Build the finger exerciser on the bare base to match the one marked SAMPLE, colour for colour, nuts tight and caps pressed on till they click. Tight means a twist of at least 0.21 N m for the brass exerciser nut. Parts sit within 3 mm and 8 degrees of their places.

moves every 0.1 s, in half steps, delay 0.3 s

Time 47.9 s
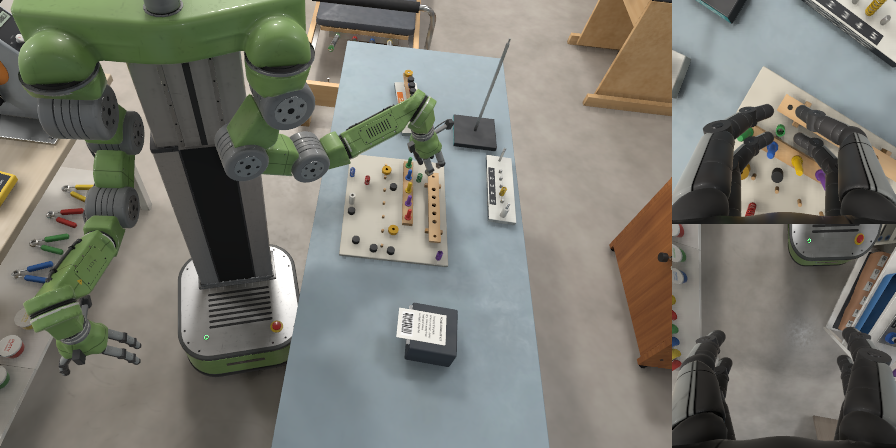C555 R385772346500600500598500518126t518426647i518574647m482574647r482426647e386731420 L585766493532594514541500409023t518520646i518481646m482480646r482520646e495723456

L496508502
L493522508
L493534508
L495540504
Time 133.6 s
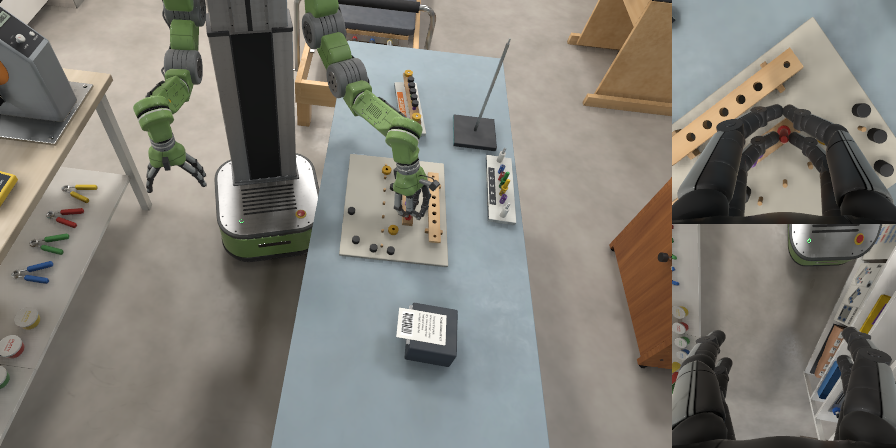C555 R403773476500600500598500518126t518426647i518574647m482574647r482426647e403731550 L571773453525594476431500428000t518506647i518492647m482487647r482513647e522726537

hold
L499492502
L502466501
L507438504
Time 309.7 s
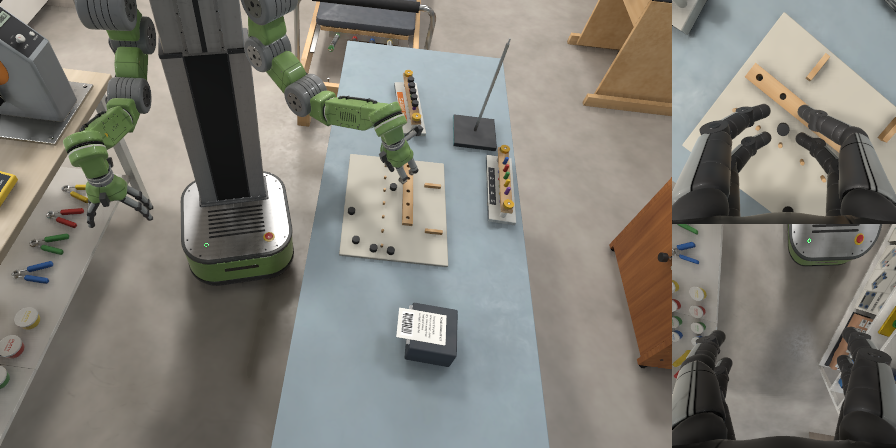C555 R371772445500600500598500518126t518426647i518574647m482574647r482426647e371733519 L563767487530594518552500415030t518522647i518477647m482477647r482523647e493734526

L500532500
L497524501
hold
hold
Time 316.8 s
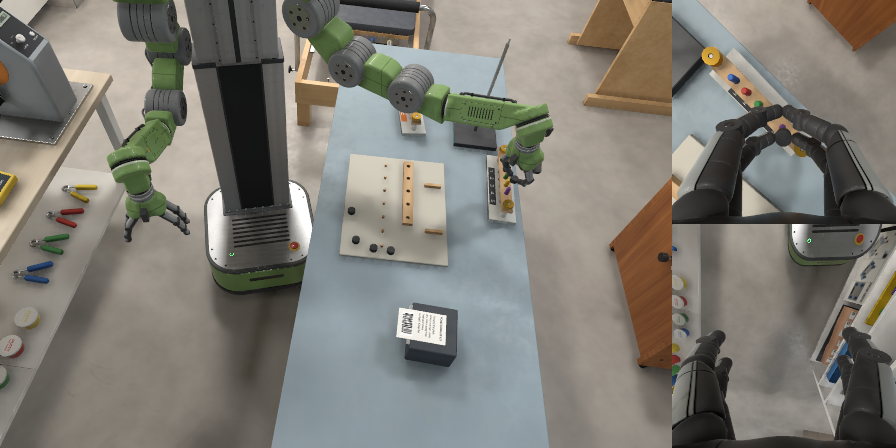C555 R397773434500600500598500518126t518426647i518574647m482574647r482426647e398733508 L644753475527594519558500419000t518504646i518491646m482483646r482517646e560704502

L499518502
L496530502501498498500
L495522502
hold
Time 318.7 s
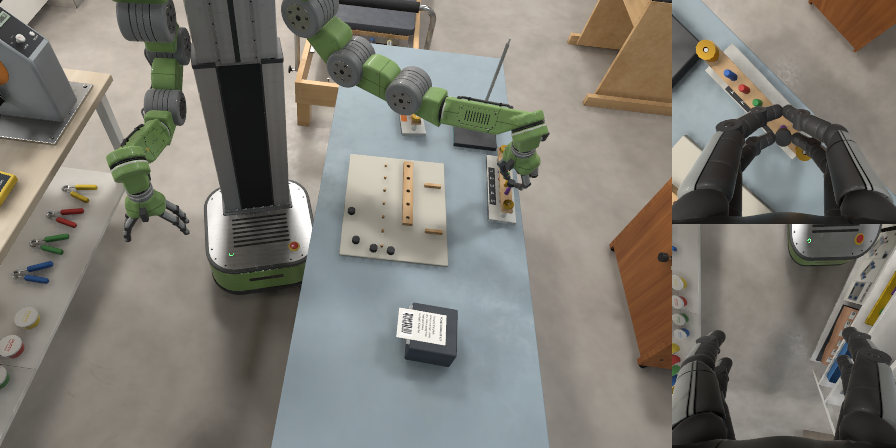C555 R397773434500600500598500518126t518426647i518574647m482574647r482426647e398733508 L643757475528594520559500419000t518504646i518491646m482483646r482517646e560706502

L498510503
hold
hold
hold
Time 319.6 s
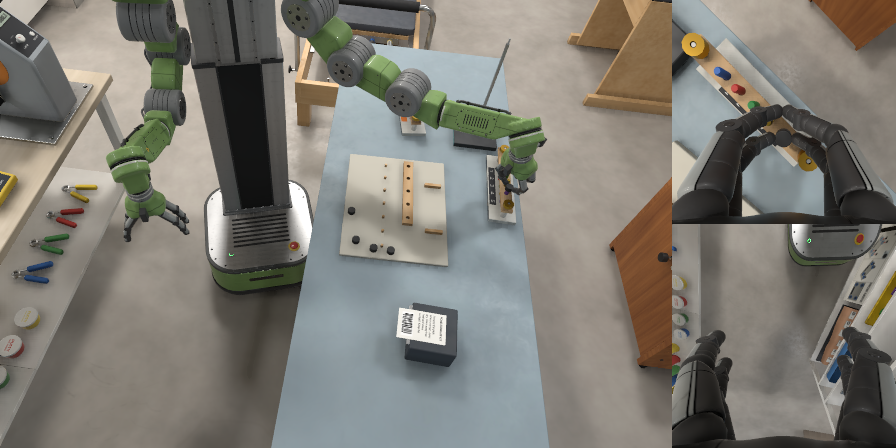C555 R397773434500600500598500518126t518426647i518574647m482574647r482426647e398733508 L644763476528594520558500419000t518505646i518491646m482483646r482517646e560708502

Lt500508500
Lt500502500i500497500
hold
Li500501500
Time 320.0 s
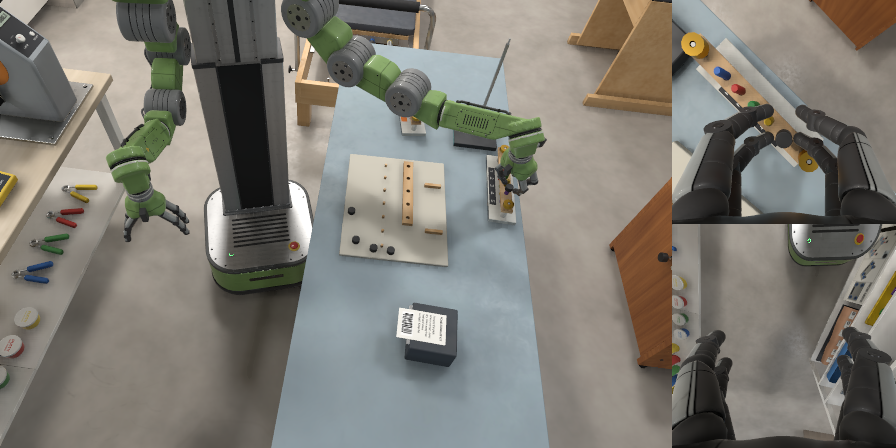C555 R397773434500600500598500518126t518426647i518574647m482574647r482426647e398733508 L644763476528594520558500419026t518521647i518479647m482480647r482520647e560708502

L497490501i500501500m500501500
L497482501t500497500i500503500m500503500r500497500
L496478502i500504499m500504499r500496499
L496480502t500493498i500510497m500510497r500489497
L496488502t500499499i500502499m500502499r500498499
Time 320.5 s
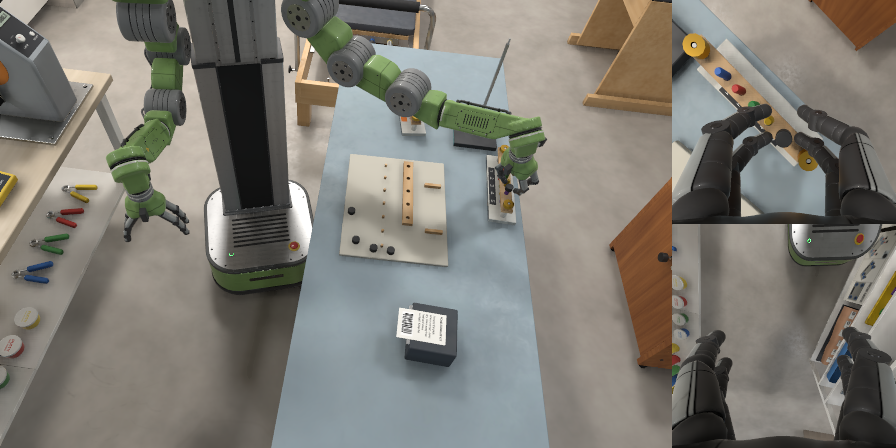C555 R397773434500600500598500518126t518426647i518574647m482574647r482426647e398733508 L644762476528594520558500419028t518522647i518478647m482479647r482521647e560708502

Lt500495499i500507498m500507498r500493498
Lt500501501i500497501m500496501r500504501
Lt500500501i500499501m500499501r500500501
Lt500497501i500501502m500501502r500498502
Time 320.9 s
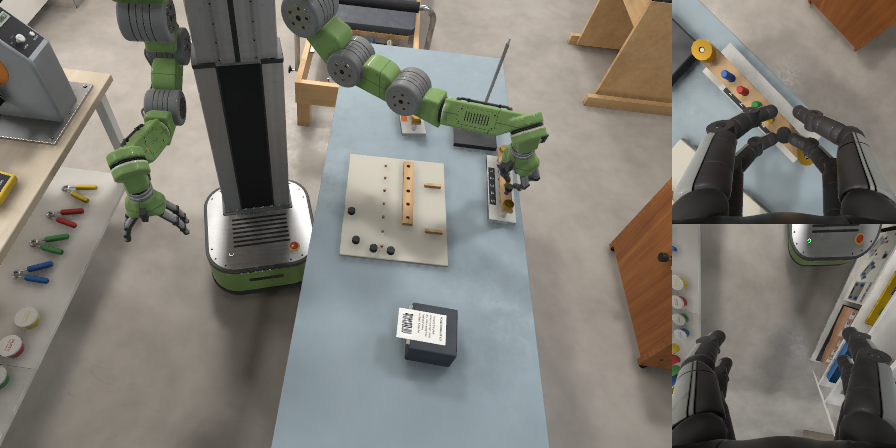C555 R397773434500600500598500518126t518426647i518574647m482574647r482426647e398733508 L644759476528594520558500419016t518517645i518485645m482485645r482514645e560707502

Lr500497501
Lt500496500i500504500m500504500r500496500
Lt500495500i500505500m500505500r500494500
Lt500495500i500505500m500505500
Lt500495500i500505500m500505500r500495500
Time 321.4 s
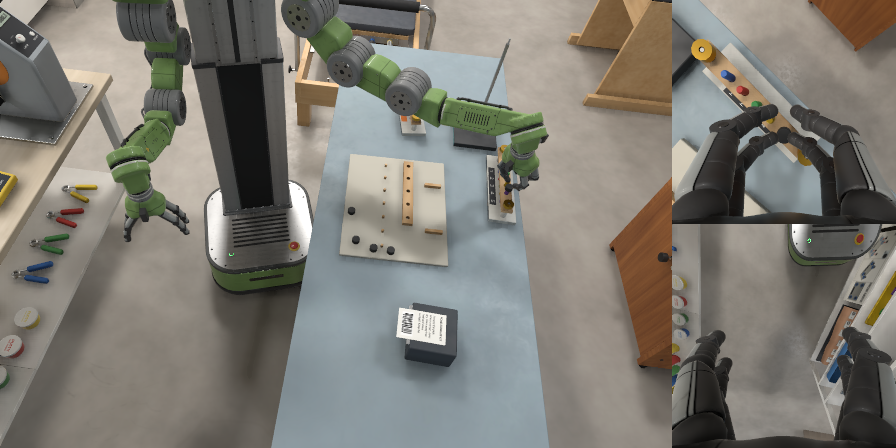C555 R397773434500600500598500518126t518426647i518574647m482574647r482426647e398733508 L644759476528594520558500419011t518513646i518487647m482487647r482512647e560707502

Lt500495500i500505500m500505500r500495500
Lt500496500i500505500m500505500
L497506501t500497498i500506497m500506497r500493497
L497516501t500491496i500514494m500514493r500486493
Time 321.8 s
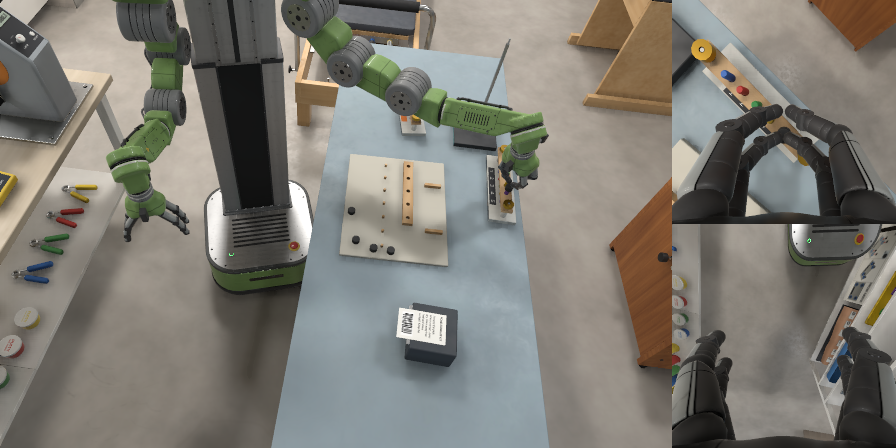C555 R397773434500600500598500518126t518426647i518574647m482574647r482426647e398733508 L644759476528594520558500419000t518507647i518492647m482492647r482507647e560707502

L496520502t500496498i500507497m500507497r500493497
L496526502
hold
L495526504i500505498m500506498
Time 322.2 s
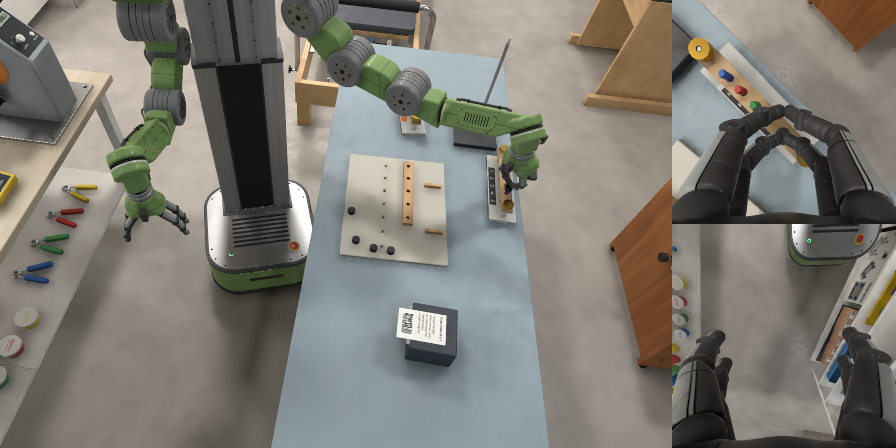C555 R397773434500600500598500518126t518426647i518574647m482574647r482426647e398733508 L644760475529594520558499419000t518506646i518494646m482493646r482505646e560707502

Lr500495498
Lm500505498
hold
L497524505t500497499
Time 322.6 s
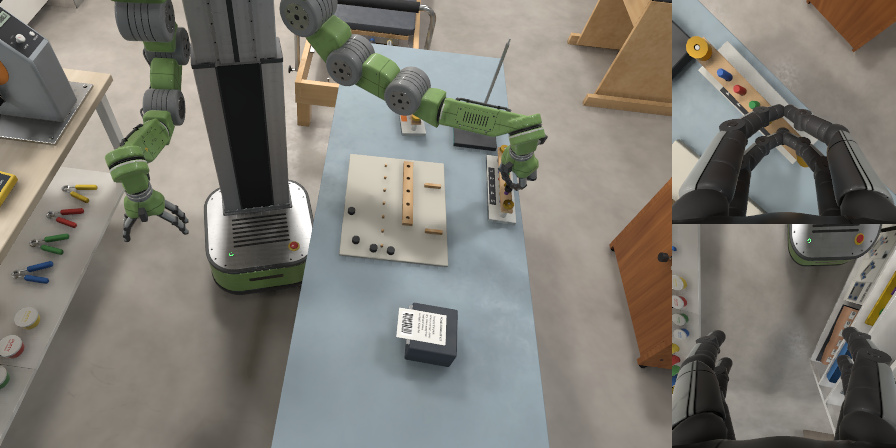C555 R397773434500600500598500518126t518426647i518574647m482574647r482426647e398733508 L644761475529594519558499418000t518506646i518494647m482493646r482505646e560707502

Lr500496499
L495522504m500504499
L495510504t500497498i500504498
L494496503r500497499
L486476497502502501500t500502499i500499499m500498500r500503500
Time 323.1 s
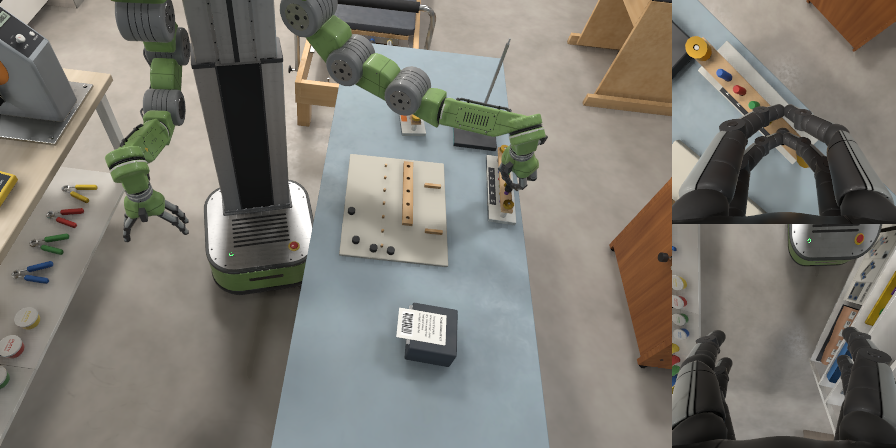C555 R397773434500600500598500518126t518426647i518574647m482574647r482426647e398733508 L644761475529594519558499418000t518506647i518494647m482493646r482505646e560707502

L470462488500504500500t500512500i500489500m500489500r500513500
L440474473500508500500t500517500i500483500m500482500r500519500
L414500461500512500500t500515501i500484501m500484501r500517501
L405516453502514501500
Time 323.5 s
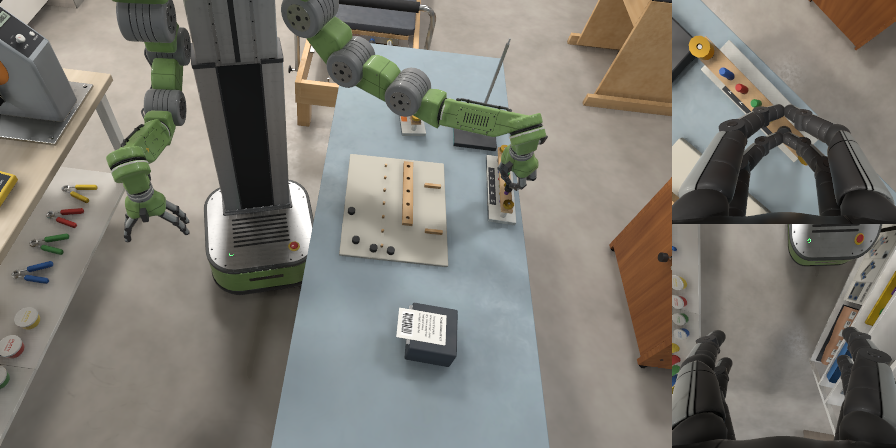C555 R398773434500600500598500518126t518426647i518574647m482574647r482426647e398733508 L643759475528594520557500418000t518507646i518493646m482493646r482506646e559708502

L406520451502514501500t500502500i500496500m500497500r500504500
L407520450502514501500r500501500
L407518452502514501500r500499500
L406518451499514502500
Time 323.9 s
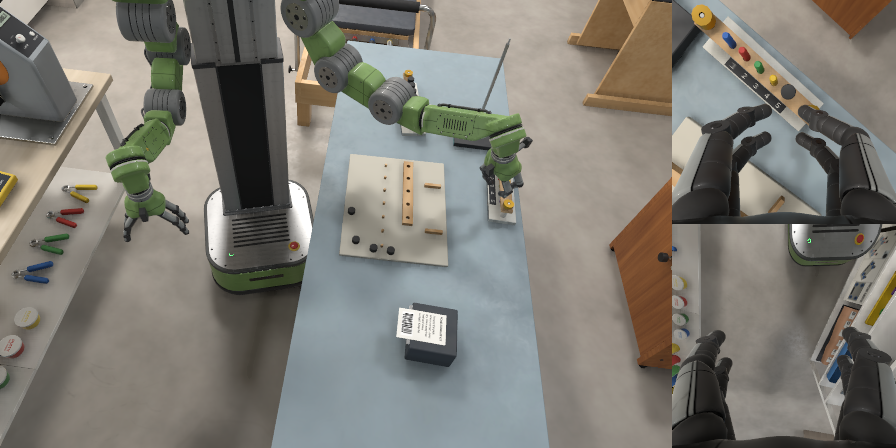C555 R397772434500600500598500518126t518426647i518574647m482574647r482426647e398733508 L627758467530594517550499414030t518523647i518477647m482476647r482524647e548716501

L404518450499514502500
L406516451502514501500i500501500m500501500r500499500
L406518451502514501500
L407518452499514502500
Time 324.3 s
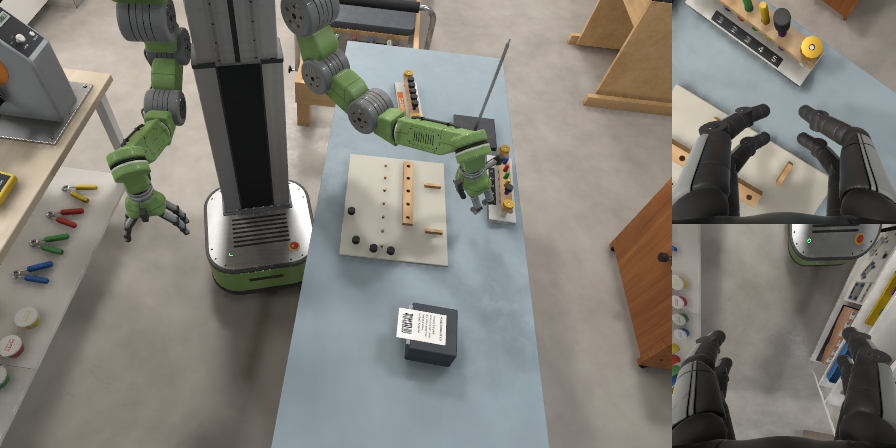C555 R397772434500600500598500518126t518426647i518574647m482574647r482426647e398733508 L608762456532594514541499409031t518523646i518476647m482476646r482524647e535724500

L409518453499514502500
L407518452500514500500
L407518452500514500500
L411516454499512502500
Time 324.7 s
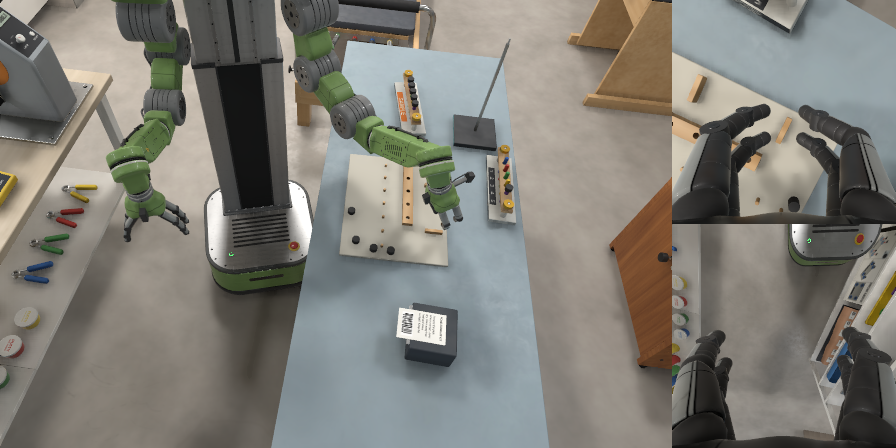C555 R397773434500600500598500518126t518426647i518574647m482574647r482426647e398733508 L586766444533594510530500405030t518523646i518477647m482477646r482523647e522729499

L416516457501512503500
L433512464499510502500
L452508475499508502500
L474504490
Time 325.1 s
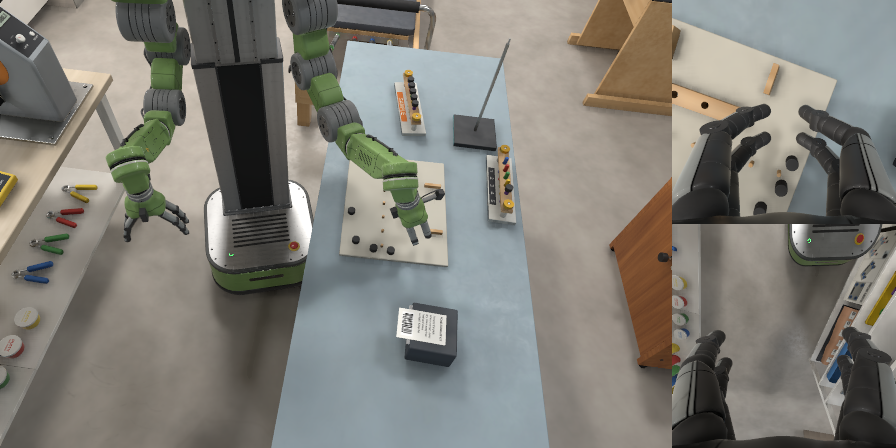C555 R397773434500600500598500518126t518426647i518574647m482574647r482426647e398733508 L568770435534594507521500402030t518523646i518477647m482477646r482523647e515731498

L492500498500502500500
hold
L501498503
hold
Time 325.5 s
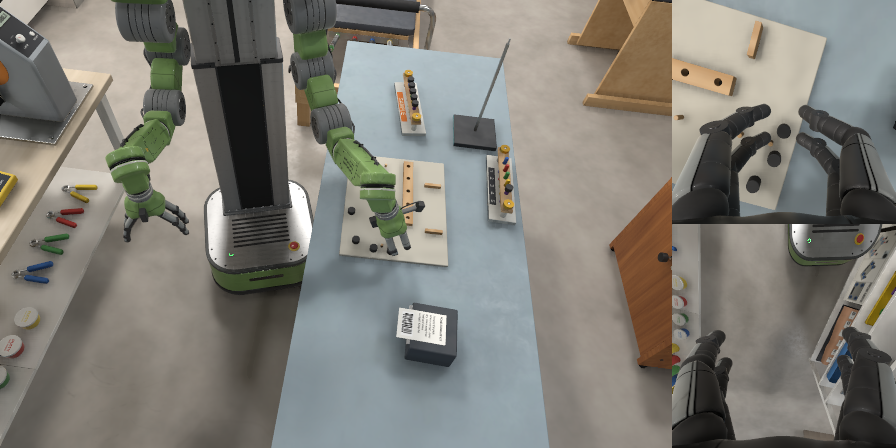C555 R397773434500600500598500518126t518426647i518574647m482574647r482426647e398733508 L557772429534594506516500401030t518523646i518477647m482477646r482523647e511732496

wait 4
L502500501
hold
hold
hold
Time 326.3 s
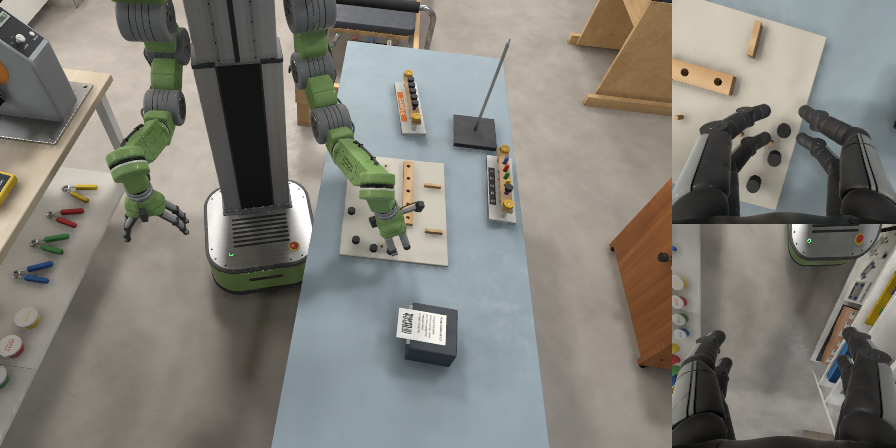C555 R397773434500600500598500518126t518426647i518574647m482574647r482426647e398733508 L558772429534594505515500401030t518523646i518477647m482477646r482523647e511732496

L501516503
L501534503
L501536503
L501526503
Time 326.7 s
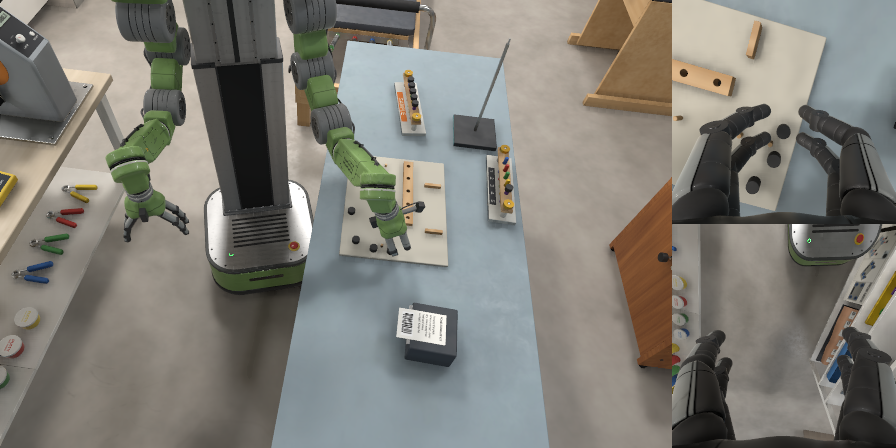C555 R397773434500600500598500518126t518426647i518574647m482574647r482426647e398733508 L558773429534594505515500401030t518523646i518477647m482477646r482523647e511732496

L499514502
hold
hold
Lt500498500i500503500m500502500r500497500
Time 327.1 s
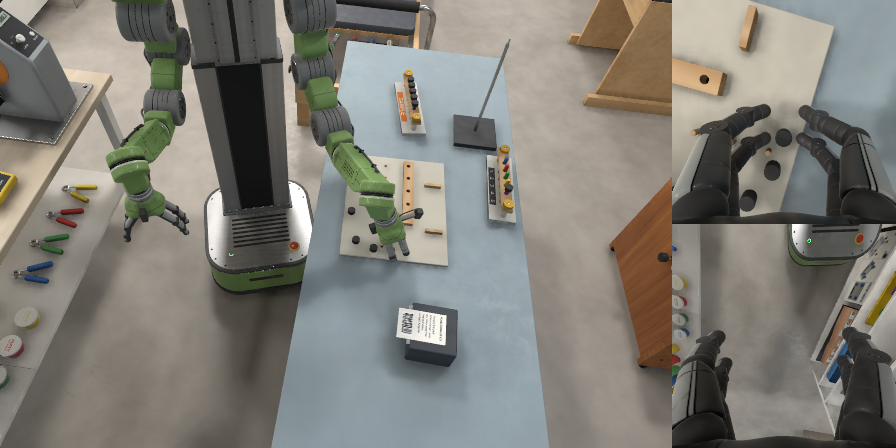C555 R397773434500600500598500518126t518426647i518574647m482574647r482426647e398733508 L558780429534594506515500401030t518523646i518477647m482477646r482523647e511735497

Lt500496500i500505500m500504500r500495500
Lt500496500r500495500
Lt500496500i500505500m500504500r500495500
Lt500496500i500505500m500504500r500495500
Lt500496500i500505500m500504500r500495500
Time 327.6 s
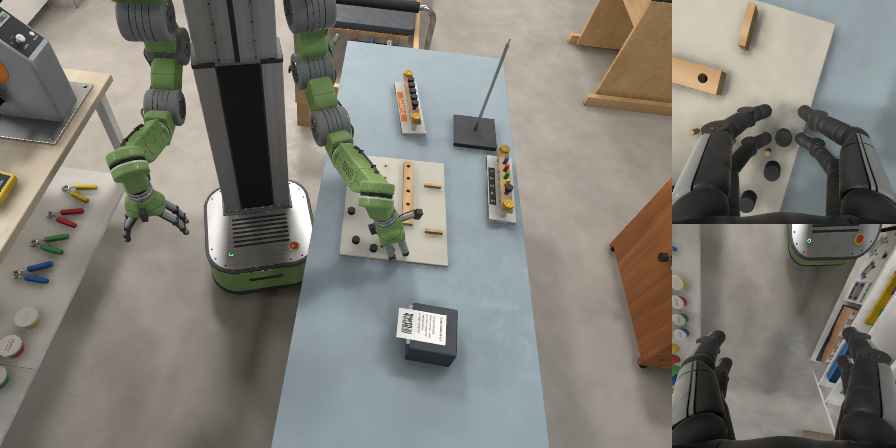C555 R397773434500600500598500518126t518426647i518574647m482574647r482426647e398733508 L558780429534594505515500401026t518522646i518479647m482478646r482521647e511735497

Lt500496500i500505500m500499500r500499500
Lt500496500i500505500m500499500
Lt500496500i500505500r500500499
Lt500496500i500505500
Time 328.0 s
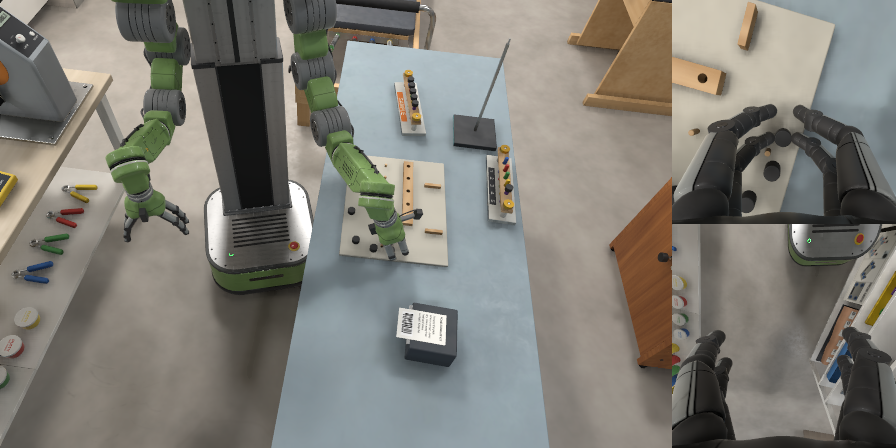C555 R397773434500600500598500518126t518426647i518574647m482574647r482426647e398733508 L558780429534594505515500401016t518517646i518485647m482482647r482517647e511735497

Lt500496500i500505500
Lt500496500i500505500
Lt500496500i500504500
Lt500496500
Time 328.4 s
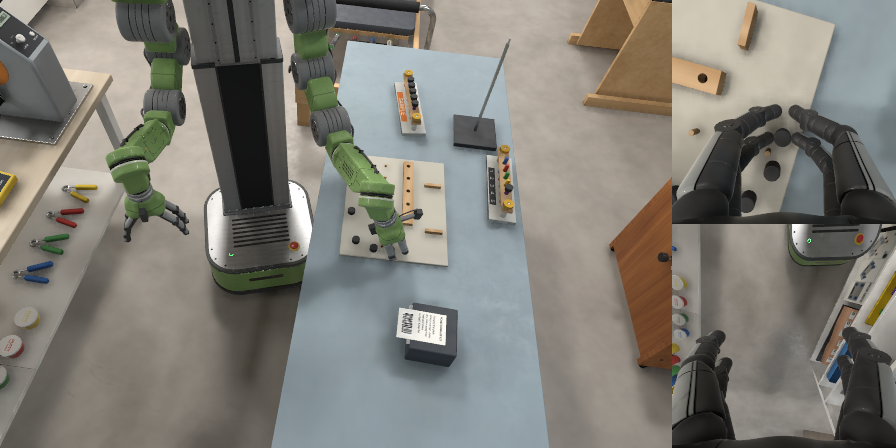C555 R397773434500600500598500518126t518426647i518574647m482574647r482426647e398733508 L558780429534594505515500401005t518512646i518490647m482480647r482517647e511735497

Lt500499500i500502499m500501500
Lt500497498i500507496m500507498r500494498
Lt500498498i500506497m500506498r500495498
Lt500497498i500506497m500506498r500494498
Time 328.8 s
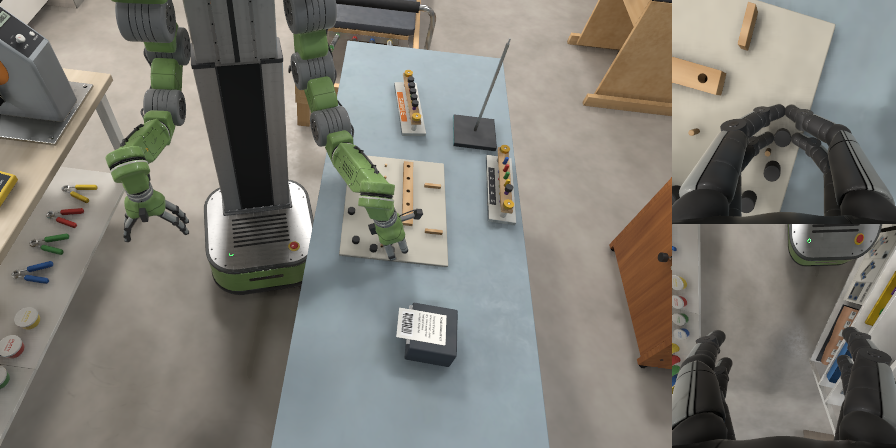C555 R397773434500600500598500518126t518426647i518574647m482574647r482426647e398733508 L558780429534594505515500401000t518507647i518494647m482480647r482517646e511735497

Li500506498r500495499
hold
hold
hold
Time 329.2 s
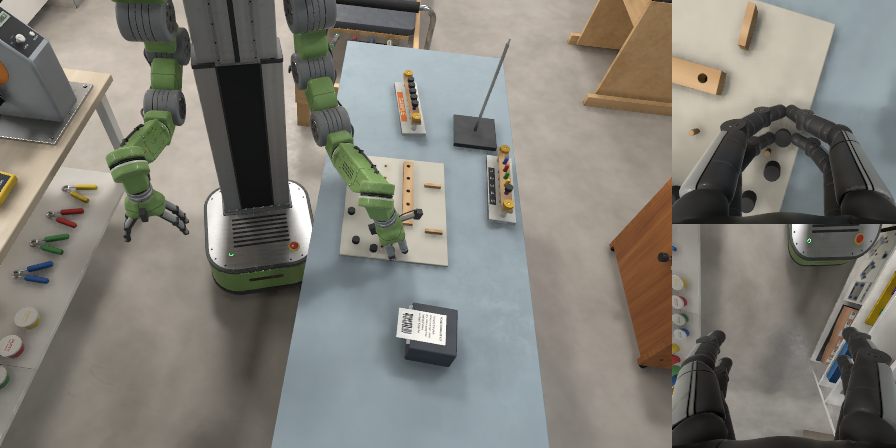C555 R397773434500600500598500518126t518426647i518574647m482574647r482426647e398733508 L558780429534594505515500401000t518508646i518495646m482482646r482516646e511735497

hold
hold
hold
Lt500497499i500505498
hold
hold
Li500504498
Lt500497499
hold
hold
hold
hold
hold
Lt500498499
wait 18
L501494503
L507472508
L517452514500498500500
L540454527500490500500
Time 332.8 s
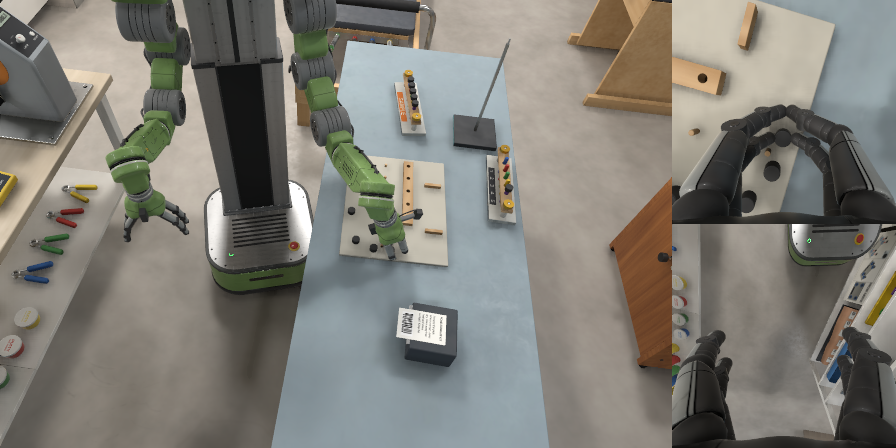C555 R397773434500600500598500518126t518426647i518574647m482574647r482426647e398733508 L558780429534594505515500401000t518508646i518496646m482482646r482516646e511735497

L564468541500482500500i500503498
L580478550500478500500
L584480554500478500500
L586480555500480500500
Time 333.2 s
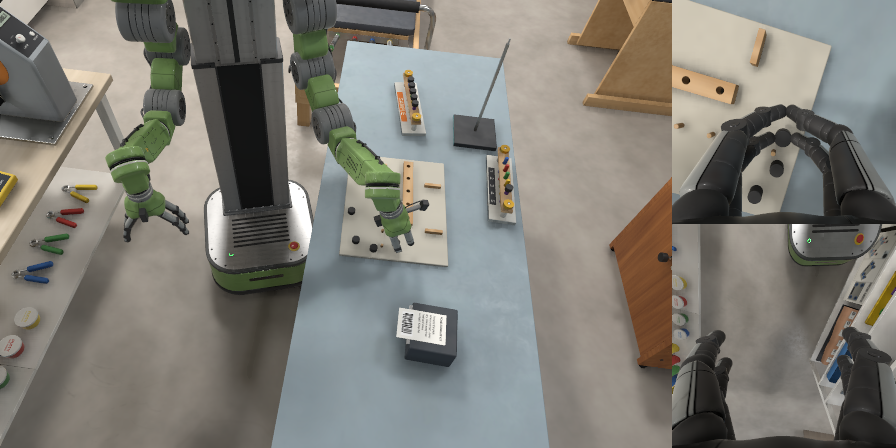C555 R397773434500600500598500518126t518426647i518574647m482574647r482426647e398733508 L562772432534594506518500402000t518508646i518496646m482482646r482516646e513732497

L586478555500480500500
L586478555501478498500
L584480554501478498500t500498499
L583480556501480498500
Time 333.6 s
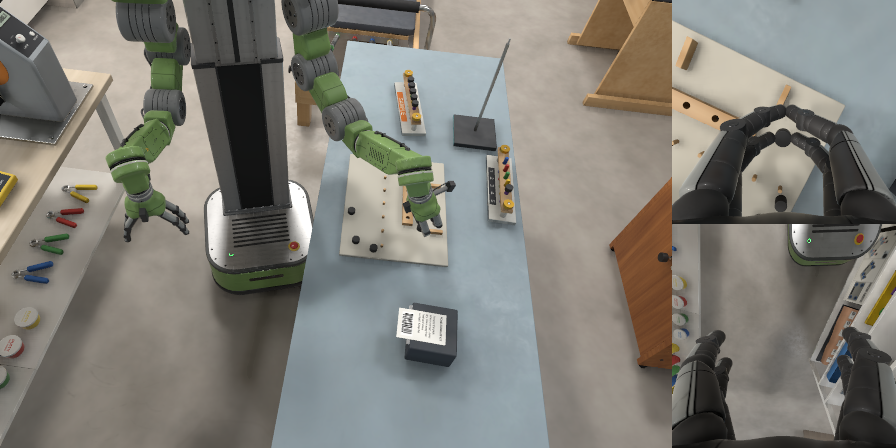C555 R397773434500600500598500518126t518426647i518574647m482574647r482426647e398733508 L580768443532594511533500406000t518508646i518495646m482482646r482516646e521730499

L583480556501480498500
L586478555499480497500
L586478555498478499500
L584478554500478500500
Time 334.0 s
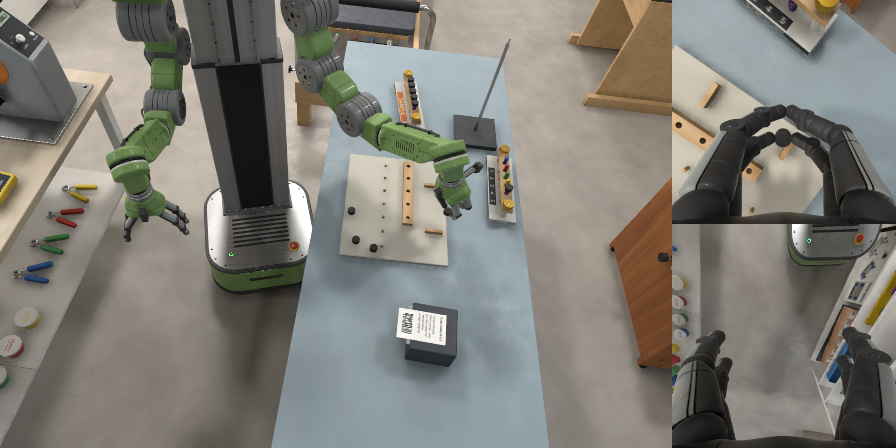C555 R397773434500600500598500518126t518426647i518574647m482574647r482426647e398733508 L601764456529594517549500413000t518508646i518495646m482482646r482516646e533724500

L584478554501480498500
L583480556499480497500
L581480555499480497500
L582478553499480497500
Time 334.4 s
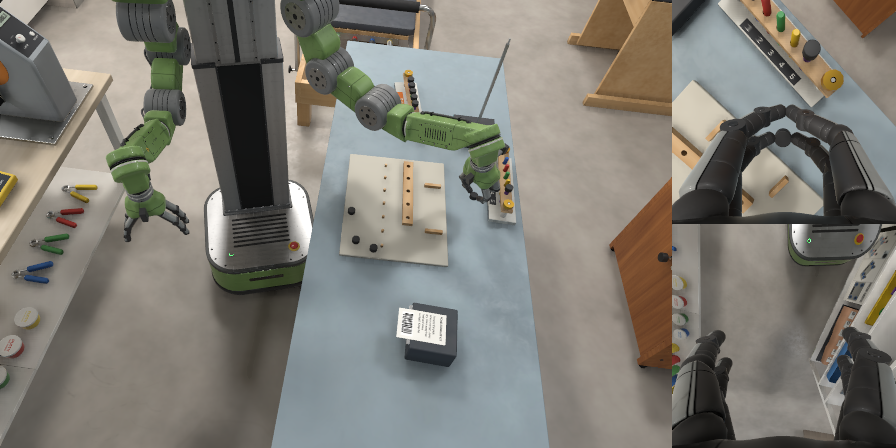C555 R397773434500600500598500518126t518426647i518574647m482574647r482426647e398733508 L618760466526594521561501421000t518508646i518495646m482482646r482516646e543719500

L575480550498480499500
L553498537498486499500
L529516521499494497500i500504499
L511514509
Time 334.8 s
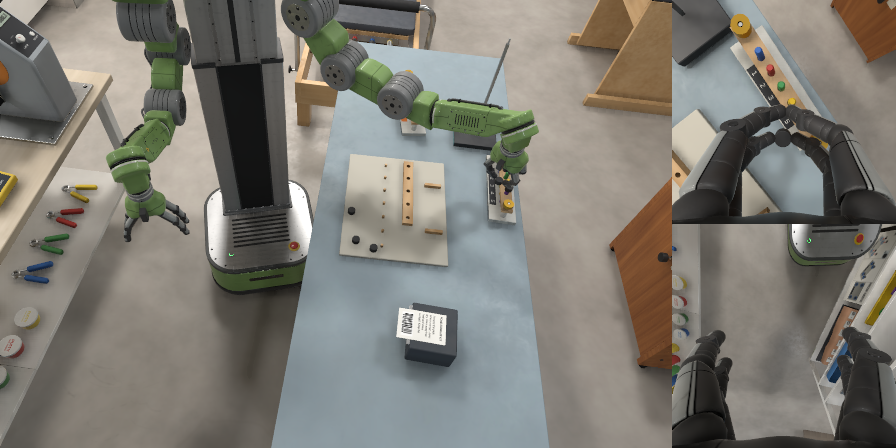C555 R397772434500600500598500518126t518426647i518574647m482574647r482426647e398733508 L637756478523594525573501432000t518508646i518495646m482482646r482516646e557709502

hold
Li500504498
L496498500
hold
